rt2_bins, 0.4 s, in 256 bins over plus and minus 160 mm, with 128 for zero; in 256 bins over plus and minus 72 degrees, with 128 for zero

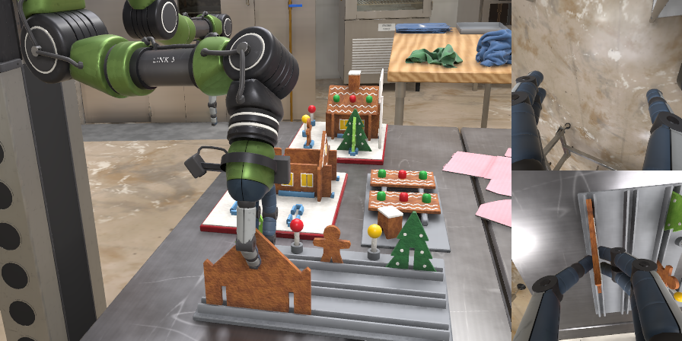R 484 -408 979, 0 5 -100, 0 100 5, 1, tips 0 -10 145, 12 8 147, -12 8 147. L 134 596 911, 6 38 -92, -14 -91 -39, 126, tips 0 75 145, 12 -74 147, -12 -74 147. Base. Camera 653 -1046 1334, -24 91 -35, 97 24 -3

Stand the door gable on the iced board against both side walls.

0 120 187 166 128 128 154 255 128 128 128 128 128 128 128 128 128 128 128 128 128 128 128 0 128 128 128 128 128 128 128 128 128 128 128 128
